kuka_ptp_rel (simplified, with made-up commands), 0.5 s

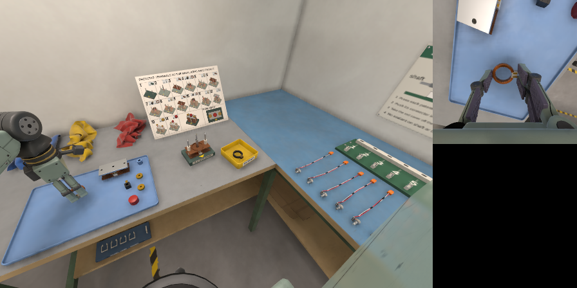R joints -68 98 82 93 82 98 48, 728 194 862, 0 0 -100, -96 -27 0, 49. Torso joints 580. Base. Camera 228 -43 1319, 65 -39 -65, -52 -86 0

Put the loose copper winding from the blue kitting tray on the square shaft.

PTP_REL {A1 8.02, A2 3.51, A3 -2.50, A4 5.21, A5 -4.37, A6 1.15, A7 -10.28}
GRIP(39.9)
